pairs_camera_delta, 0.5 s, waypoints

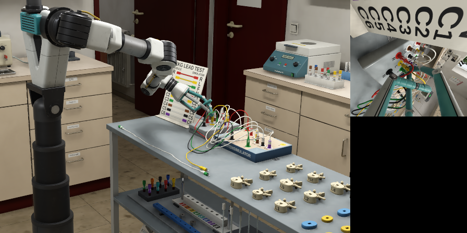R 157 -7 2424, 80 60 1, 56 -74 -38, 35, tips 0 53 154, 7 5 199, -7 6 199. Base. Camera 763, 2 -96 -28

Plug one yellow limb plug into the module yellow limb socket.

position x=-3 y=+15 z=+5 rotation rx=+0.0 ry=-0.1 rz=+0.1 grip=-12 thumb thumb_x=+0 thumb_y=+0 thumb_z=+0 index index_x=-9 index_y=-3 index_z=-3 middle middle_x=+10 middle_y=-2 middle_z=-3 | base forward=+0 left=+0 turn_left=+0.0
